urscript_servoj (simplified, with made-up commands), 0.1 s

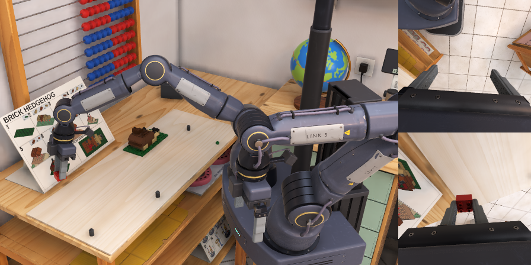R joints 13 56 1 54 -17 56 -29, 667 -335 122, 20 7 -98, -37 93 -1, 30. L joints -14 -22 -5 121 -22 85 13, 241 271 337, 0 0 -100, 0 100 0, 110. Torso joints 535. Base. Camera 564 1016 1021, -23 -83 -50, -97 26 1
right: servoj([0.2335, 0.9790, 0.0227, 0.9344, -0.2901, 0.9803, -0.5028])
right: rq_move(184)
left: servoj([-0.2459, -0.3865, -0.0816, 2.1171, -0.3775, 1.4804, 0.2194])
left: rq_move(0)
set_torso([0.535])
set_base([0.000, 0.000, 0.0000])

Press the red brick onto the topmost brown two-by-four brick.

right: servoj([0.2841, 0.8174, -0.0212, 1.1517, -0.2696, 0.8958, -0.4022])
right: rq_move(255)
left: servoj([-0.2460, -0.3855, -0.0817, 2.1162, -0.3776, 1.4798, 0.2193])
set_base([0.000, 0.000, 0.0006])
